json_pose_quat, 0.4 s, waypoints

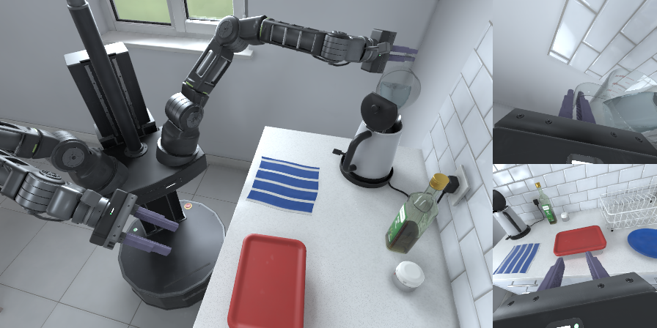R 544 -21 1122, 50 69 -53, 81 -59 0, 48. L 435 810 1287, 26 94 -22, 17 -27 -95, 10. Camera 924 -24 1693, -61 33 -72, 50 87 -2
{"right": {"position": [0.544, -0.021, 1.122], "rotation": [0.221, -0.780, -0.397, -0.431], "gripper": 0.048}, "left": {"position": [0.435, 0.810, 1.287], "rotation": [0.605, -0.780, 0.013, -0.156], "gripper": 0.010}}

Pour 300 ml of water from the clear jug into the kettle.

{"right": {"position": [0.544, -0.021, 1.123], "rotation": [0.222, -0.778, -0.397, -0.432]}, "left": {"position": [0.440, 0.802, 1.294], "rotation": [0.624, -0.768, 0.028, -0.140], "gripper": 0.000}}
